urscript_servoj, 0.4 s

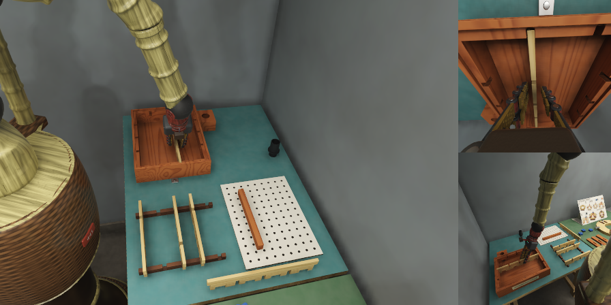R joints -48 21 59 83 77 25 41, 302 467 919, -18 41 -89, -92 -40 0, 30. Torso joints 410. Base. Camera 584 -428 1743, -7 73 -68, 98 16 8
servoj([-0.8294, 0.3593, 1.0279, 1.4438, 1.3474, 0.4375, 0.7114])
rq_move(197)
set_torso([0.410])
set_base([0.000, 0.000, 0.0000])

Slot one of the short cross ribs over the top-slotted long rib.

servoj([-0.8160, 0.2847, 0.9571, 1.5539, 1.2680, 0.4506, 0.7856])
